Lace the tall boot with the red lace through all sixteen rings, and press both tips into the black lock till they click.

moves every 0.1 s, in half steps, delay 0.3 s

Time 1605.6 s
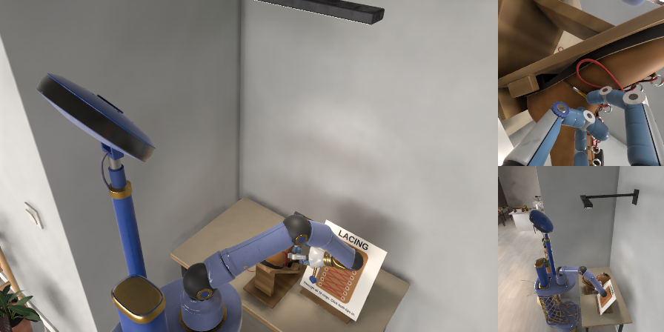C536 R548807529418537544471407523025t500527599i515509633m485508632e541730483

Rt500499499
Rt500499499
R498500499t500499499
R497502501t500500499
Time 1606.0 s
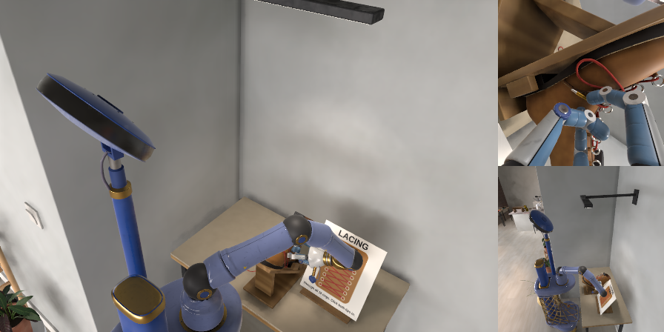C536 R548807529418537544471407523025t500527598i515509633m485508632e541730482

R497502501
R497500503t500501501
R497500503
R500500500t500501502
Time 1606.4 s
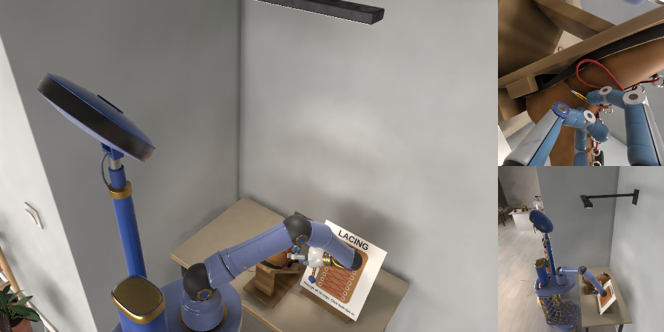C536 R547807529418537544471407523025t500527598i515509633m485508632e541730483

Rt500500501
Rt500499498
Rt500499499
Rt500499499
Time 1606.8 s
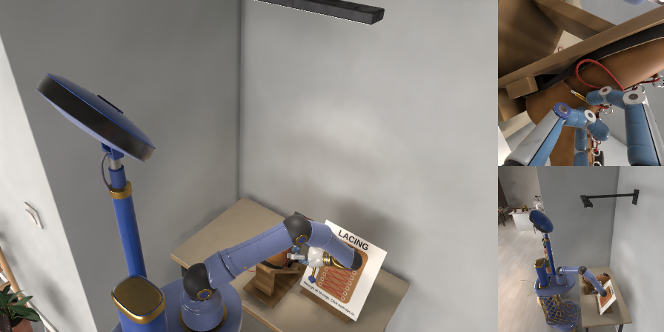C536 R547807529418537544471407523026t500528600i515509633m485508632e541730483

Rt500500499
Rt500500499
R499500502500498500500t500500501
R499500502497496501500
